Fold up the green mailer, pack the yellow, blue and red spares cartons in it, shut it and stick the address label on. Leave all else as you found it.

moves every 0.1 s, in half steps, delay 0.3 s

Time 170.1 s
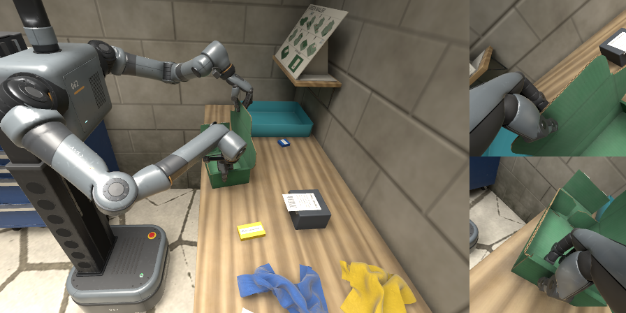C536 R497652421504600491480509598000t517534622i524555621m506545559r486543557e436603347 L512597463501600501400501494000t517464624i524448625m506450622r487453620e429585523

R500530500501500506500
R500534500502500505500
R499536498502500505500
R499536498503500507500
R499540498503502507500i500499499
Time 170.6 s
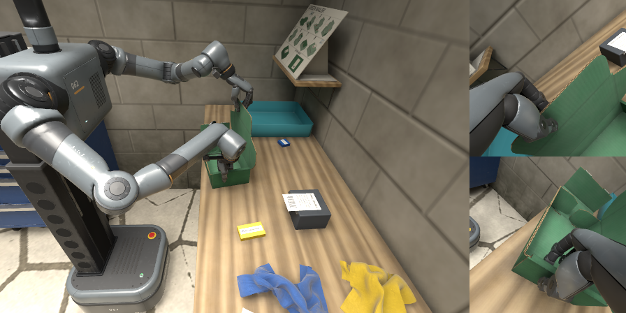C536 R497652421504599489481512597000t517534623i524555622m506545559r486543557e437603347 L512597463501600501400501494000t517464624i524448625m506450622r487453620e429585523

R500540496505502507500
R500540496
hold
hold
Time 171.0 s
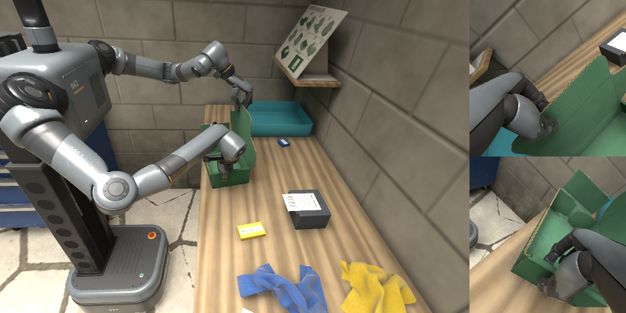C536 R497652421504600492480509598000t517533623i524554621m506545559r486543557e436603347 L511597463501600500400501494000t517464624i524448625m506450622r487453620e429585523

hold
R499528494509502509500t502521492i499492496m500500505 Lt499478491i498518492m500502499r500501499
R501516493517502510500t503525490i499488495 Lt500474489i498521491m500504499r500502499
R502508490523500512500t504528489i499486494 Li498521490
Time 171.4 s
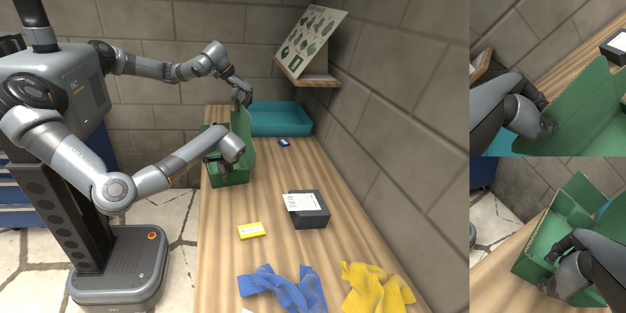C536 R497652421504600493480508598001t517533623i524555621m506545559r486543557e436603346 L511597463501600500400501494000t517464624i524448625m506450622r487453620e429585523

R502504490526500510500 Lr500501500
R504504489531502510500i499487494
R504506489536502512500
R504508489538502512500i499487493
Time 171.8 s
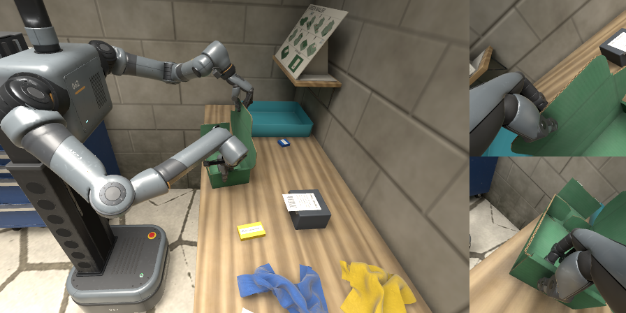C536 R497652421501600503480497598000t516533623i524553621m506546562r486543557e434605345 L512597463501600500400501494000t517463623i524449625m506451622r488454619e430585523

R503508488535502511500i499486492
R501508493523502507500
R501508497t504529488i498481490
Rm500498499
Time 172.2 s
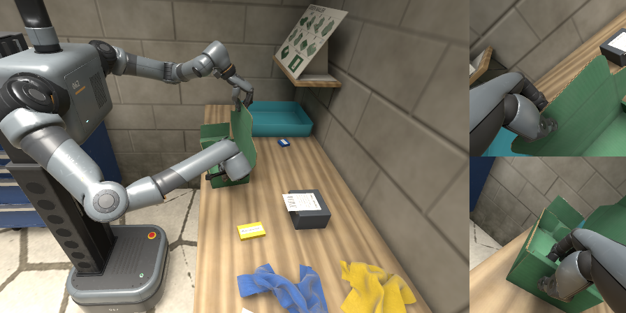C536 R497651421495596527480473594001t516533623i524554622m506547564r486543557e430608344 L512597463501600500400501494000t517463623i524448625m506451622r488454620e430585523

hold
hold
R502512499t504527489i498481490
R502514499t504526490i498482491 Lt500477490i498520491r500501499
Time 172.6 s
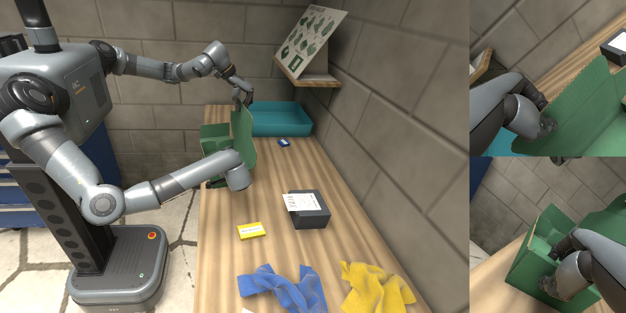C536 R497651420494593536482463591000t516535623i524555622m506547565r486543557e429610344 L512597463501600500400501494000t517463623i524448625m506451622r488454620e430585523

R500516500499500503500
R500520500t504525491i499483492 Lt500478491i498519491m500502498r500501500
R500522500
R500524500497500503500t504524491 Li498519492m500502499
R500528500493500503500t504525490i499486493 Lt500479492
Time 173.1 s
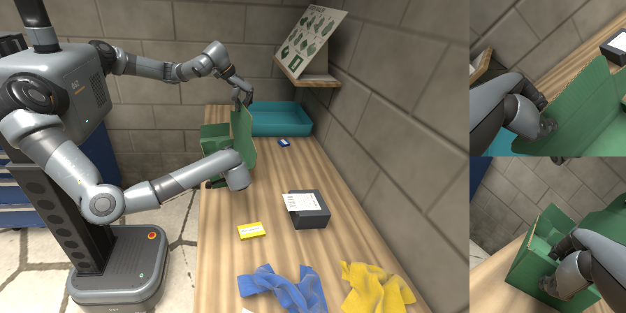C536 R497651420495593536481464591000t516534623i524555623m506548564r486543557e429610344 L512597463501600500400501494000t517463623i524448625m506451622r488454619e430585523

R500530500488500503500
R501530502483500501500 Li498518492r500501499
R499532503481500502500
R499534503478500501500
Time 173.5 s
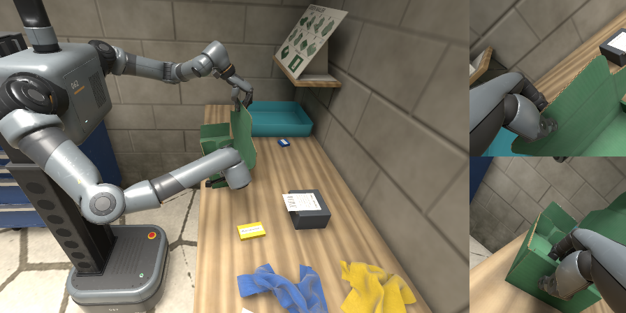C536 R497651420495594533481467592000t516535623i524555623m506548564r486543557e429609344 L512597463501600500400501494000t517464624i524449625m506451622r488455620e430585523

R499534503478500501500
R501534502486500504500
R500534500493500505500
hold
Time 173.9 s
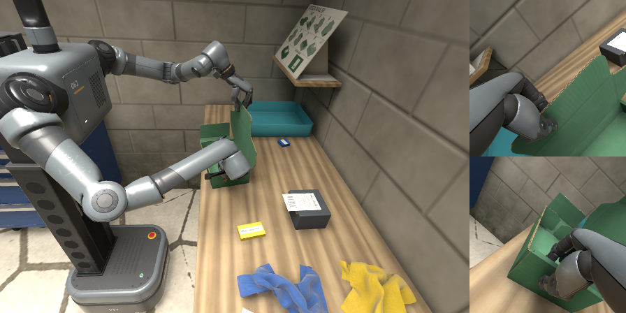C536 R497651420498598520480480596000t516536623i524555623m506546562r486543557e431608344 L511597463501600501400501494000t517464624i524449625m506451622r488455619e430585523

hold
R497530497498506505500t504529487i498481490e492504492 L509508496t501473488i498521490m500503498
R490528493499510507500t504530486i498480489 L511506491t501472488i498522490
R486526493499512507500 L511506484m500504498
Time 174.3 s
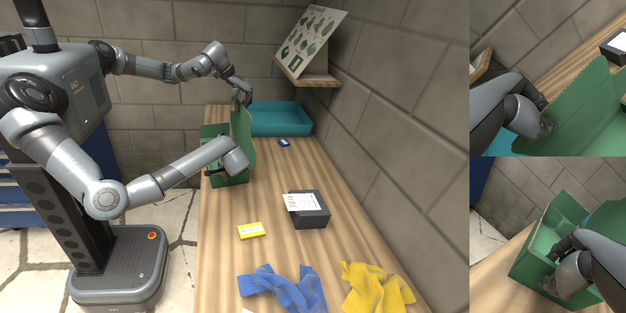C536 R497651420499599516480484597000t516536623i524555623m506546561r486543557e432607344 L511597463501600500400501494000t517464624i524449625m506451622r488455619e429585523

R483522490500512504500i498480489 L509506481
R481520487500512504500 L507504477
R482518488500512504500 L508502479
R483514490502512504500 L509502481
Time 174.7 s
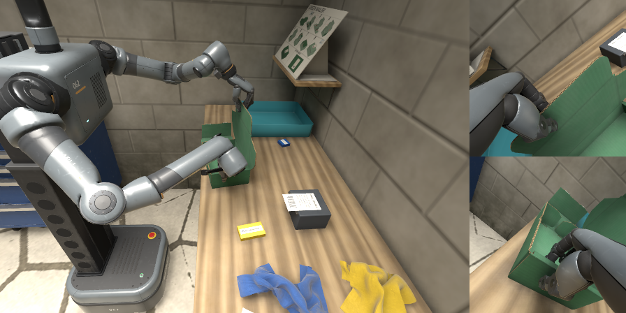C536 R496651420499599516487484598000t515536623i524555622m506546561r486543557e430607341 L513597462500600500400500494000t517464624i524449625m506451622r488454619e430585522

R483512492502510504500 L507502482
R485510491500510504500 L507502482
R484508494500510504500 L506502484500498500500t503471487i498519491r500504498
R490508498501506502500
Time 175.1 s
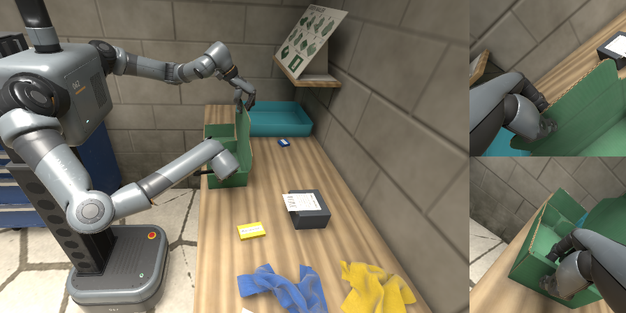C536 R493651418501599517497483598000t515536623i524555623m506546562r486543557e425609337 L514597458500600501400500494000t516464624i524450625m506451622r487453620e433585519

hold
L501504497498500501500
hold
Rt506532485i498478488 L501502497499500498500t504469486i498520491m500505497r500506497
